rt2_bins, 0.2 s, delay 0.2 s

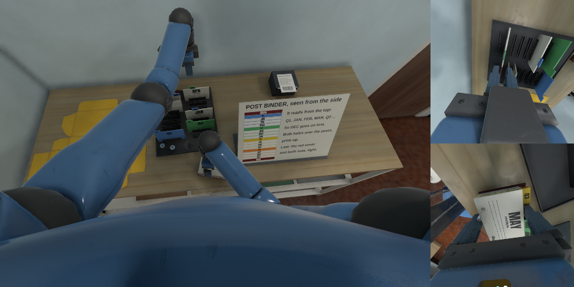R 353 20 53, -1 0 -100, 99 -17 -1, 94. L 722 113 213, 5 1 -100, -99 -14 -5, 16. Base. Head 0 66. Camera 91 1 854, 41 0 -91, 0 -100 0

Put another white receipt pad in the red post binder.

0 129 128 136 128 128 130 0 128 128 128 128 128 128 212 128 128 128 128 128
